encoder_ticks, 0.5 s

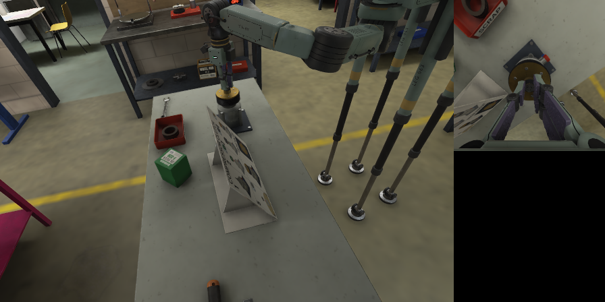R joints -31 101 80 92 79 99 -11, 739 -149 190, 1 0 -100, -79 -61 -1, 15. Torso joints 619. Base. Camera 984 651 638, -18 -70 -69, -93 35 -11
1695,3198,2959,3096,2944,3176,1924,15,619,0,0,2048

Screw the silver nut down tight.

1696,3185,2944,3100,2950,3193,2649,11,619,0,0,2048
